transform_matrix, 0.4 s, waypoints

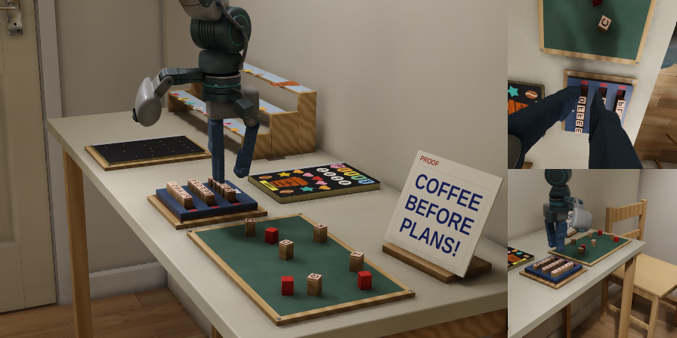R 668 106 67, 1 0 -100, -88 48 -1, 21. Camera -233 -922 502, 66 69 -30, 73 -69 0
matrix: -0.478 -0.878 0.008 0.668 -0.878 0.478 0.002 0.106 -0.006 -0.006 -1.000 0.067; gripper: 0.021

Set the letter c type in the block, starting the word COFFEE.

matrix: -0.608 -0.794 -0.005 0.628 -0.794 0.608 -0.002 0.019 0.005 0.003 -1.000 0.054
